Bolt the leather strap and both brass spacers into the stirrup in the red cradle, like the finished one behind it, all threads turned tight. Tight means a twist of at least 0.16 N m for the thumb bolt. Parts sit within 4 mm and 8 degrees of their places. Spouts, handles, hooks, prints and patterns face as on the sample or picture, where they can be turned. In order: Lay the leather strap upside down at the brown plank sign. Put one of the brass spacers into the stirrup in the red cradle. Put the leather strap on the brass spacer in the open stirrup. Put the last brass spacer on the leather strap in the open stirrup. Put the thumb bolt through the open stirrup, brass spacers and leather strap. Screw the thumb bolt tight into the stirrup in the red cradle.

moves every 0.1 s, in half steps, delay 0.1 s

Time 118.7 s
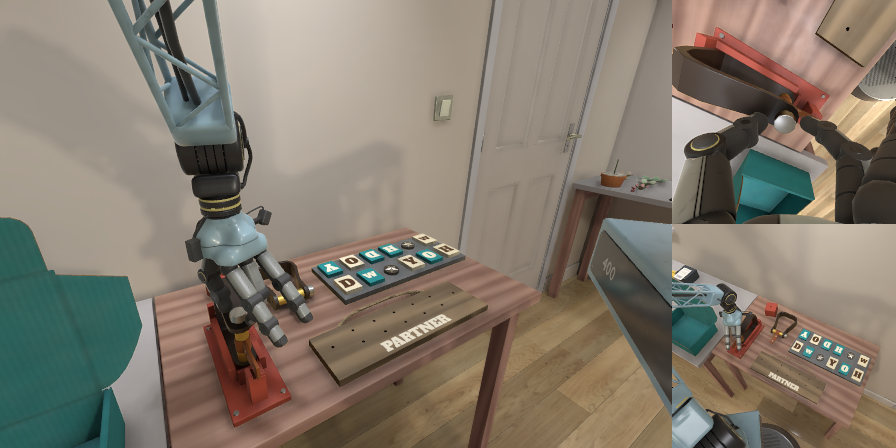C522 R453588365500600500588500453040t500467676i530625656m500531678r470624657e490449280

R502500501502414501500
R503500500500406500500
R503500500500404500500e515468538
R500500503500402500500
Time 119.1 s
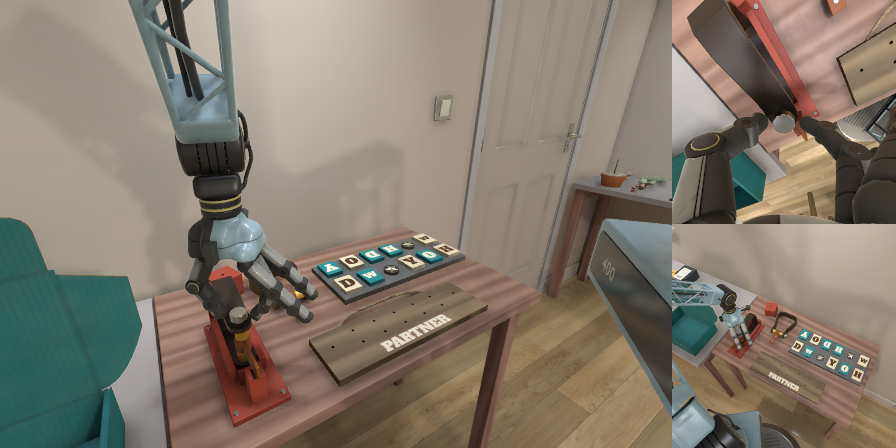C522 R454588365500600500599500510040t500467676i530625656m500531678r470624657e493443287

R500500500500402500500
R500498500500402500500e517468542
R502498501500400500500
R502500501500398500500
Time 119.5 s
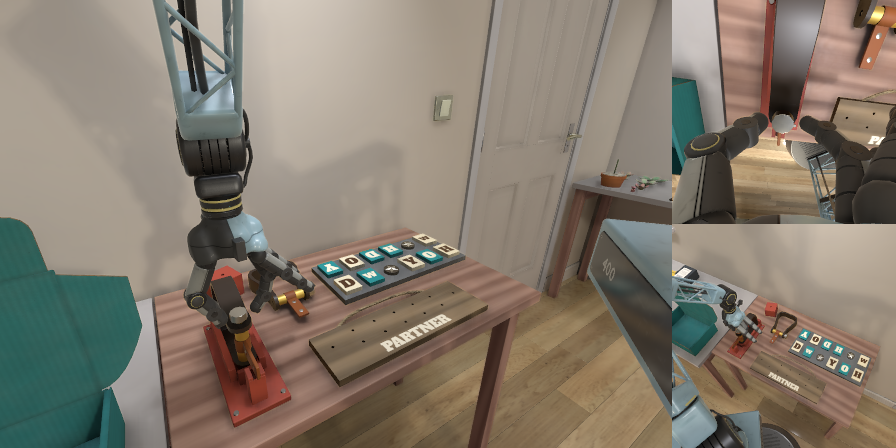C522 R454588365500600500570500571040t500467676i530625656m500531678r470624657e496437295

R502500501500396500500
R502500501500396500500e518476547
R500498500500396500500
R500500500500396500500
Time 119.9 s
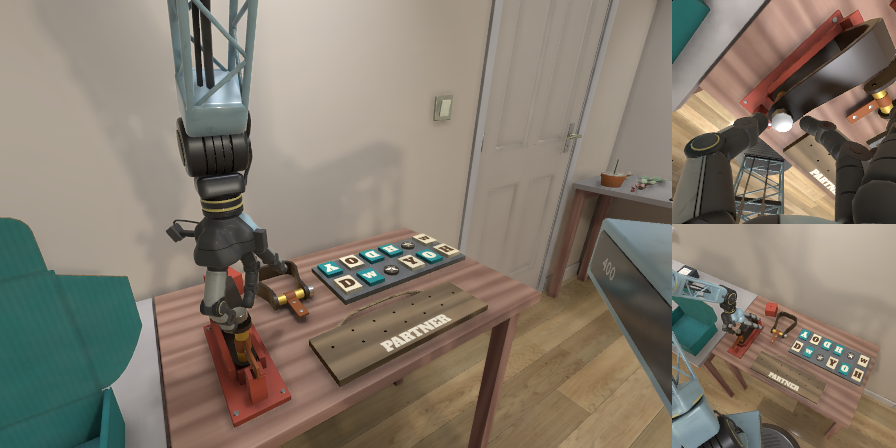C522 R454588365500600500505500600040t500467676i530625656m500531678r470624657e500431305

R499498502500392500500
R499500502498390499500
R500500500498388499500e522484552
R500500500500386500500
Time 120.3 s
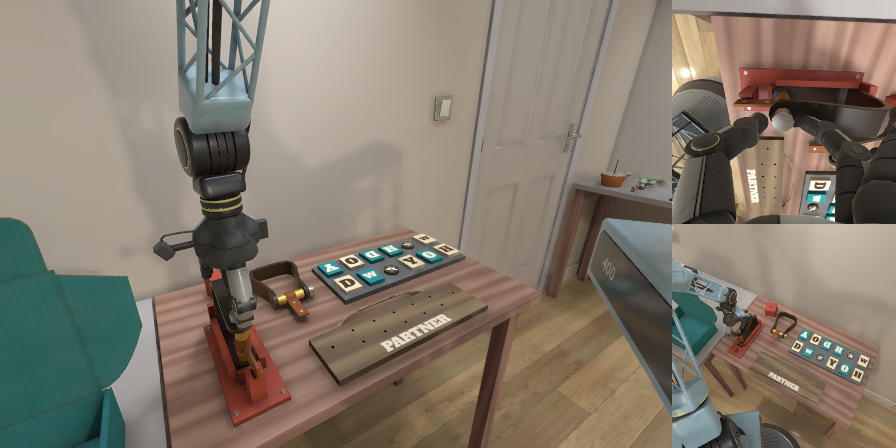C522 R454588365500600500435500576040t500467676i530625656m500531678r470624657e505427316

R500498500500386500500
R497498500500386500500
R497500500500408500500
R498500499500450500500
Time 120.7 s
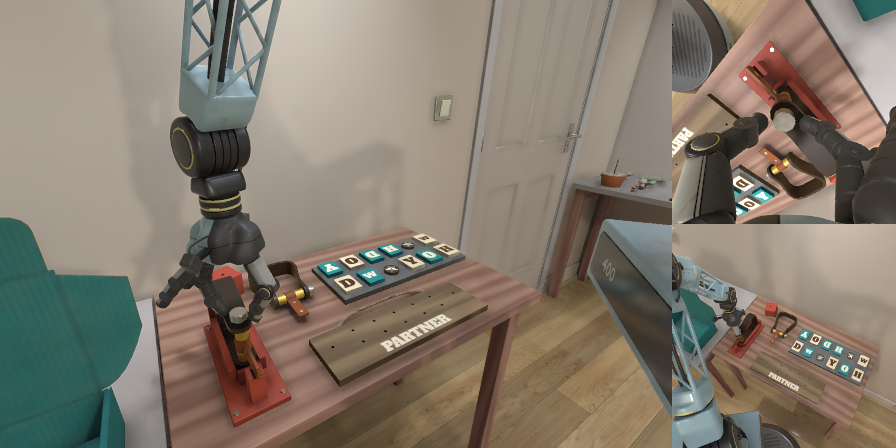C522 R453588365500600500400500506040t500467676i530625656m500531678r470624657e509425326

R501500498500484500500
hold
hold
Rt500508500i500501499m500492500r500503497
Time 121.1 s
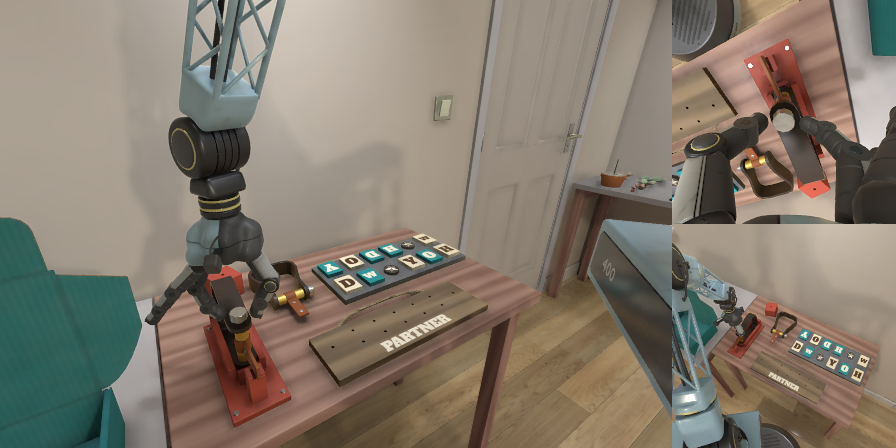C522 R453588365500600501400500493040t500467676i530625656m500531678r470624657e509425327

Rt500510500m500492501
Rm500492501
Rm500490500
Rt500505499m500489499
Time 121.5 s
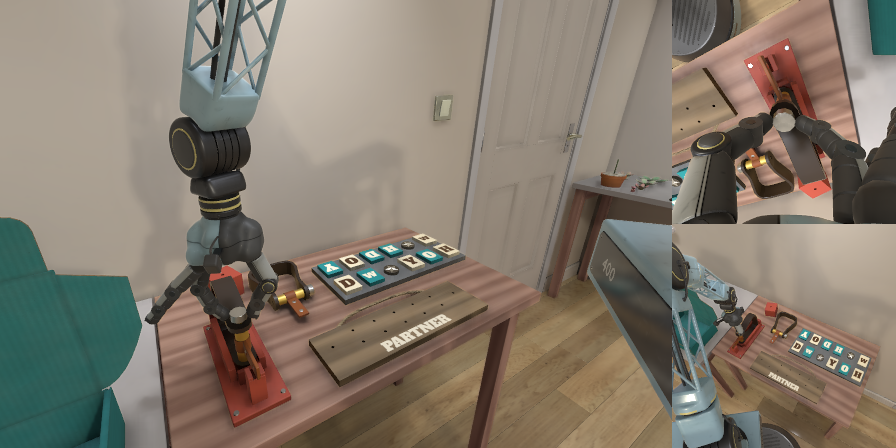C522 R453588365500600501400500493026t500475676i530626656m500524679r470625657e510425327

Rt500507499m500489499
R500500500t500510498m500488498
Rt500512497
Rt500514496
Rt500515494
hold
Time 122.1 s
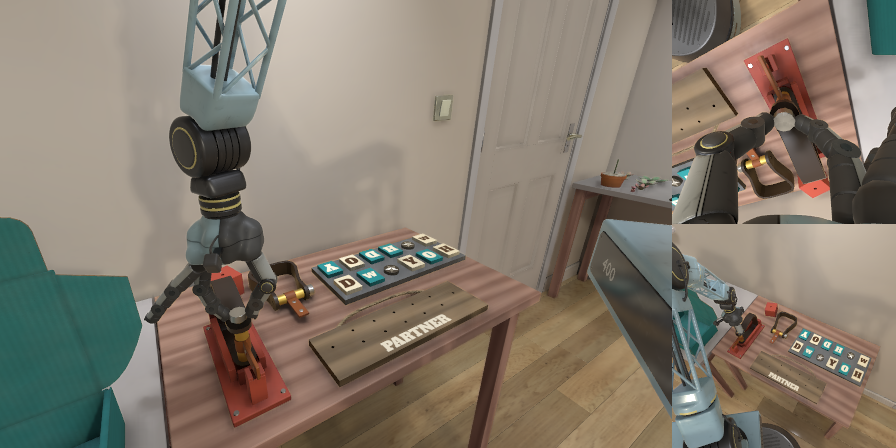C522 R453588365500600501400500493024t500476677i530626656m500523681r470625657e510424327

hold
R500502500498524499500
R500502500498550499500
R502502501500580500500e479510458
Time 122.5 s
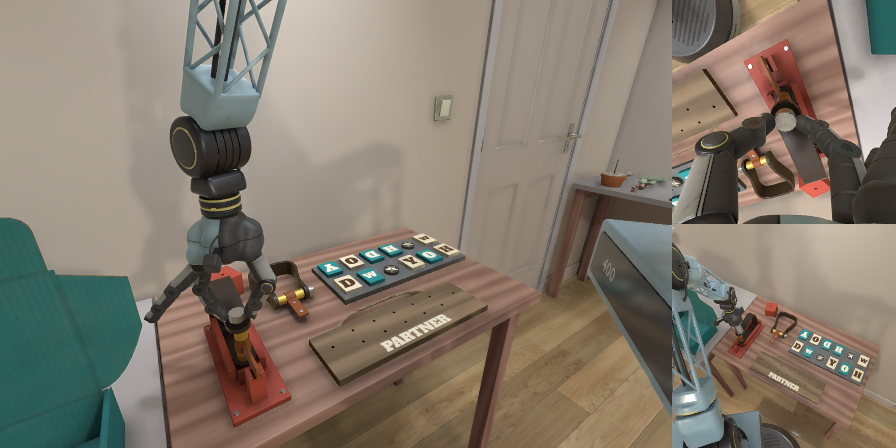C522 R453588365500600500400500503023t500478676i530626656m500524681r470625657e509425326

R502502501500600500500
R502502501500612500500
R502502501500614497500
R502502501500614497500
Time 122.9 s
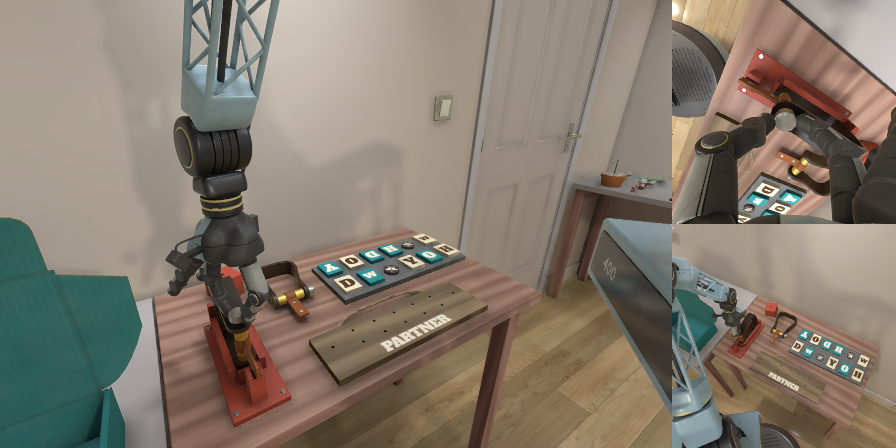C522 R454588365499600500425499566023t500477676i530626656m500524681r470625657e505427315

R500502500498612499500e474524440
R500502500500610500500
R500502500500608500500
R500502500498606499500
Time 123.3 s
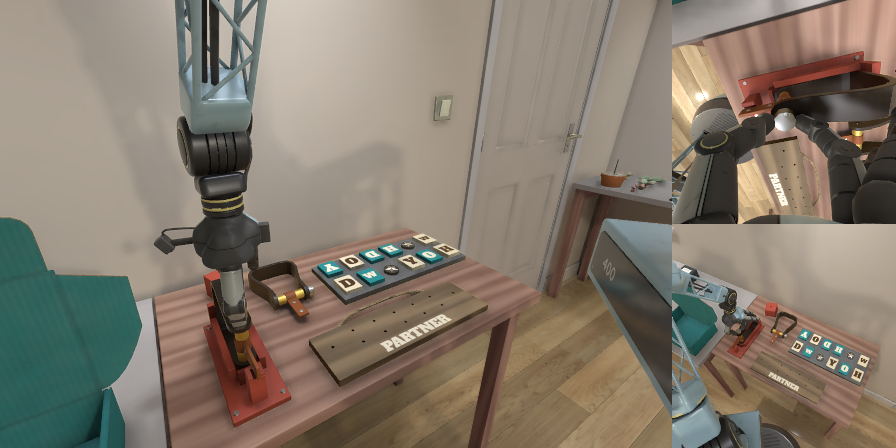C522 R454588364500600500492500600023t500477676i530626656m500524681r470625657e500431304

R500502500498606499500
R500502500498604499500
R498502499500602500500e478534448
R498502499500602500500
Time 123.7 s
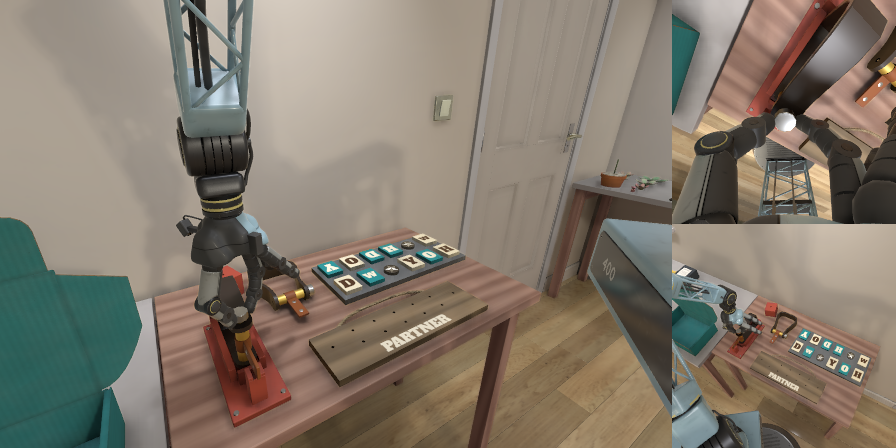C522 R454588364500600500561500579023t500477676i530626656m500524681r470625657e496437294

R498502499500600500500
R498502499499598502500
R498502499499598502500e483534461
R500502497499598502500
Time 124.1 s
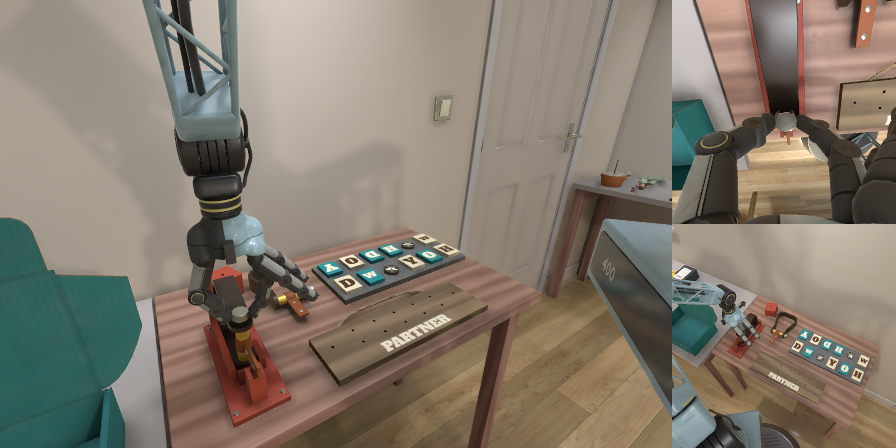C522 R454588364500600500598500521023t500478676i530626656m500524681r470625657e493444285

R498502499500596500500
R500502500500594500500e485536465
R499502502499594502500
R498502499499594502500
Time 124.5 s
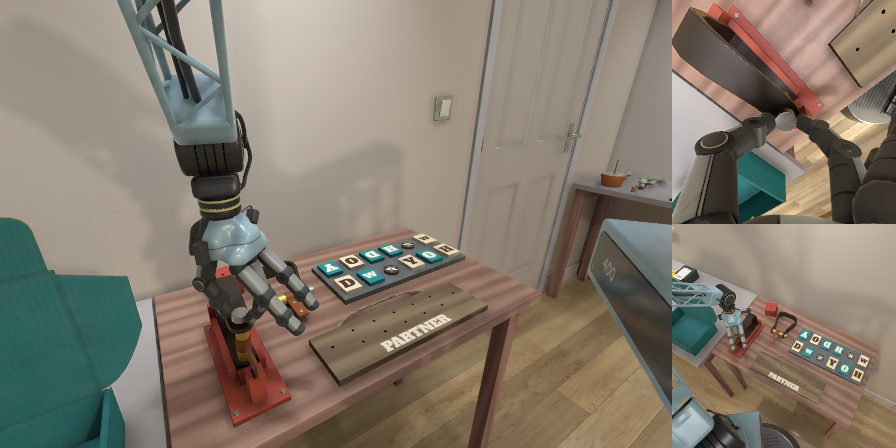C522 R454588364500600500590500456023t500478676i530626656m500524681r470625657e490451278

R498502499500586500500e488534472
R500502500500554500500
hold
hold
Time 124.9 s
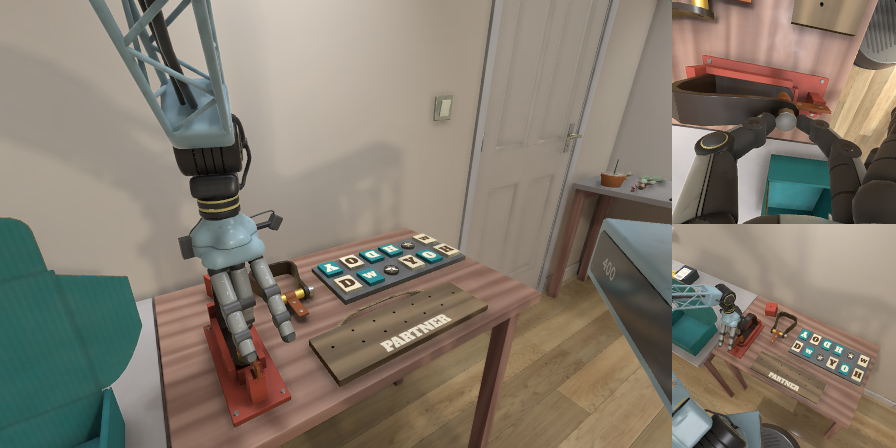C522 R453588364500600500558500419023t500478676i530626656m500524681r470625657e488455274

hold
Rt500499500m500487497
R500502500m500494499r500501499
R500502500502496501500t500501500m500501500r500501500
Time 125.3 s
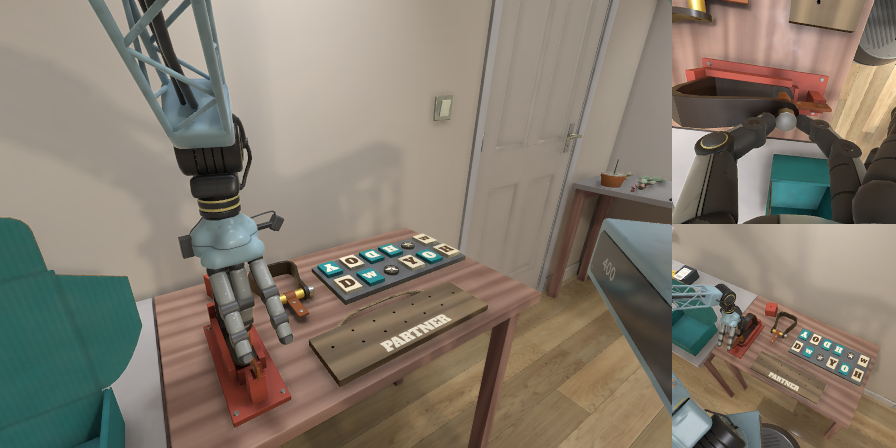C522 R453588364500600500558499419024t500476676i530626656m500523681r470625657e488455274

R500502500502494501500t500503499
R501502498500492500500t500503499m500503500
R501502498500486500500t500501499m500502500r500499501
R500500500500480500500t500500499m500502500r500497503
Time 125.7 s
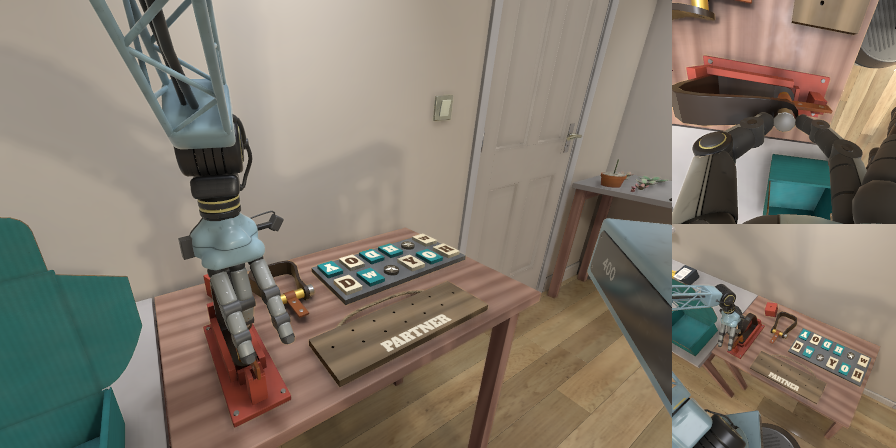C522 R453588364500600500562500421027t500475676i530626656m500525681r470625656e489454275

R501500498500476500500t500495499m500505499r500497503
R500500500500470500500t500491500i500499501m500506498r500501499
R502500501500448500500t500488500m500505498r500502498e505484513
R502500501500424500500t500492500m500502498
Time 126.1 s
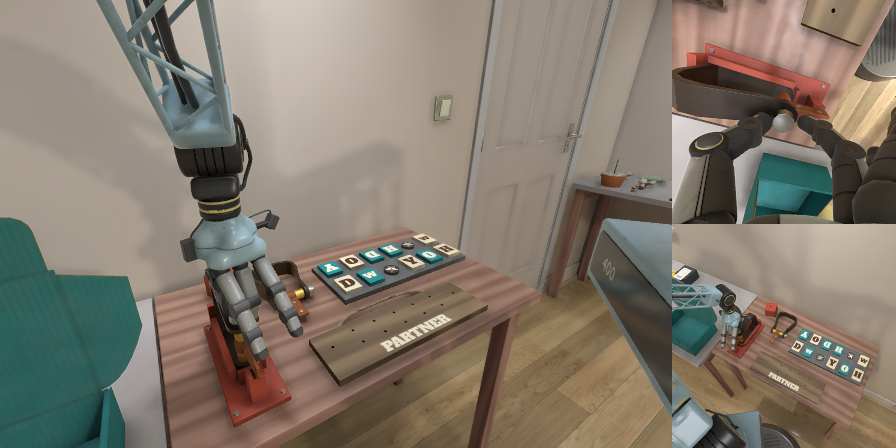C522 R453588364500600500576500435037t500470676i530626656m500530680r470623658e489452277

R502500501500410500500t500498500
R500498500500406500500t500502500m500499499e514466532
R503498500500404500500t500503500
R503498500500404500500t500503500
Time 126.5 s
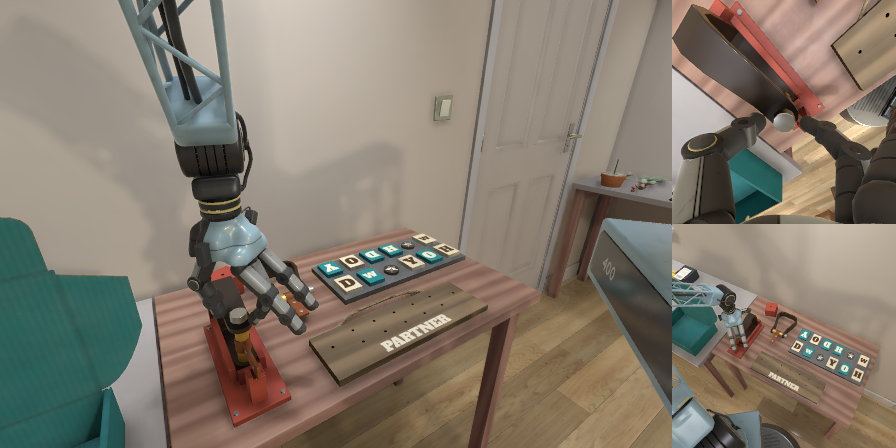C522 R453588364500600500600500491042t500466676i530625656m500531678r470625657e492445283

R502500501500404500500e515468538
R503500502500402500500
R502500501500402500500
R502498501500402500500
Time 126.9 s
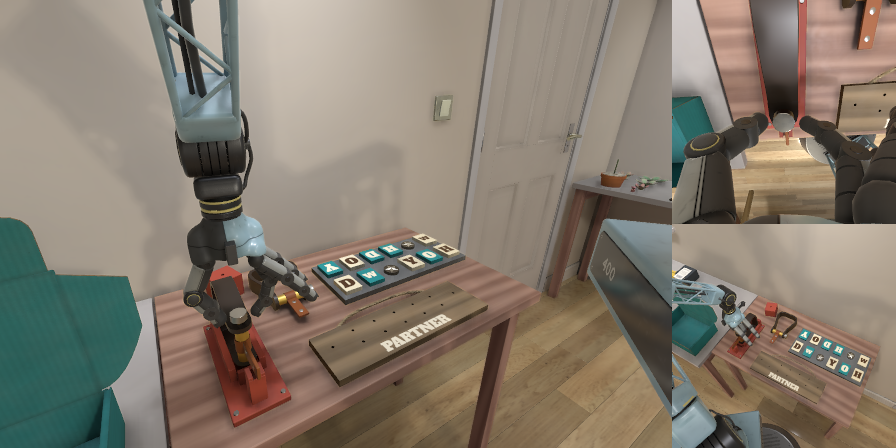C522 R454589364500600500583500556040t500468676i530625656m500530678r470625657e495439292

R500498503500400500500e516472543
R499500502500398500500
R499500502500396500500
R500500503500394500500
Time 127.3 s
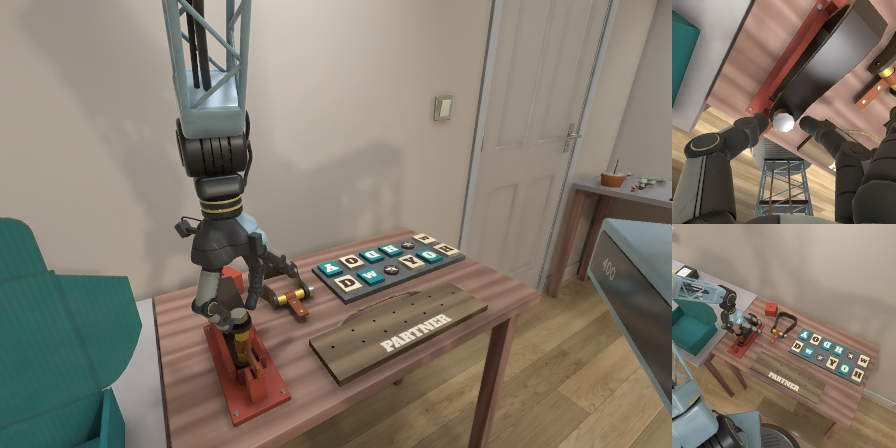C522 R454588364500600500527500596039t500468676i530625656m500530678r470625657e499433301

R500498503500392500500e522476552
R500500500500392500500
R500498500500390500500
R500498503500390500500
